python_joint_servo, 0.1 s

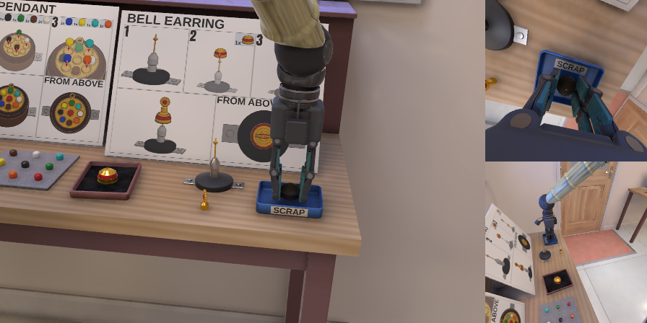R joints 127 13 28 93 -43 -48 -26, 803 -106 37, 0 -1 -100, 91 -40 0, 31. Torso joints 524. Camera 454 -835 425, 31 86 -40, 95 -32 5
arm.servo_j([2.211, 0.231, 0.495, 1.622, -0.748, -0.840, -0.458])
arm.gripper.move(0.031)
torso.move(0.524)

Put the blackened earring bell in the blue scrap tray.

arm.servo_j([2.199, 0.229, 0.488, 1.626, -0.754, -0.815, -0.454])
arm.gripper.move(0.025)
